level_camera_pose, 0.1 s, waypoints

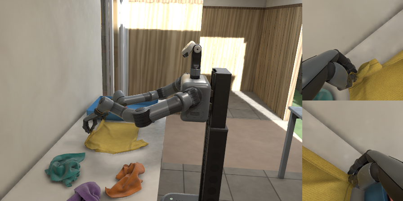R -349 757 1900, -10 100 1, -99 -10 10, 0, tips 17 44 121, 24 57 124, 6 57 125, -13 51 121. L -369 707 1565, 0 100 0, 100 0 -9, 0, tips 17 -45 120, 25 -59 125, 6 -58 124, -13 -52 121. Base. Camera 1605, 1 30 95, 100 -3 0
R413689725490600501401490510000t500500500i500500500m500500500r500500500 L408677641500600500600500491000t500500500i500500500m500500500r500500500 B500500500

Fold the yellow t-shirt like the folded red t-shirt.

R413689725491600500401491510000t505526486i498482492m500491495r500501500 L410677641499600500600501491000t504477488i498521491m500509496
